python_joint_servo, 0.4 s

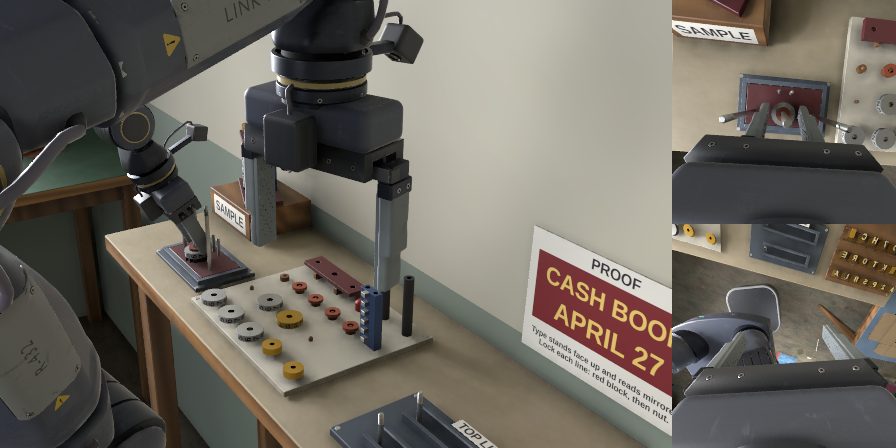R joints -5 -24 1 103 -20 102 3, 232 -306 300, 0 0 -100, 0 -100 0, 110. L joints 1 31 -1 101 -23 25 -5, 557 210 39, 40 -13 -91, -32 -95 0, 41. Torso joints 489. Camera -198 -657 567, 72 56 -41, 62 -79 0
right.servo_j([-0.091, -0.410, 0.023, 1.801, -0.346, 1.780, 0.046])
right.gripper.move(0.110)
left.servo_j([0.012, 0.545, -0.023, 1.764, -0.398, 0.434, -0.095])
left.gripper.move(0.041)
torso.move(0.489)

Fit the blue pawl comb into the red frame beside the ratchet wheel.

right.servo_j([-0.091, -0.411, 0.023, 1.802, -0.346, 1.780, 0.046])
left.servo_j([-0.016, 0.427, -0.034, 1.870, -0.405, 0.467, -0.077])
left.gripper.move(0.042)
